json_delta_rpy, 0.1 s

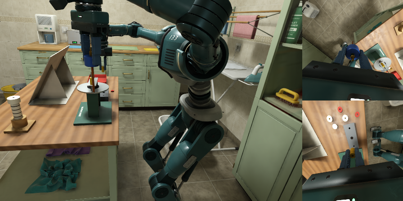R 441 -244 189, -1 0 -100, -100 -3 1, 15. L 421 318 356, 1 0 -100, 62 -79 0, 39. Base. Camera 343 859 469, -16 -90 -40, -99 15 6

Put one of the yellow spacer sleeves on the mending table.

{"right": {"position": {"x": -4.3, "y": -19.1, "z": -14.0}, "grip": 0.00}, "left": {"grip": 0.00}}
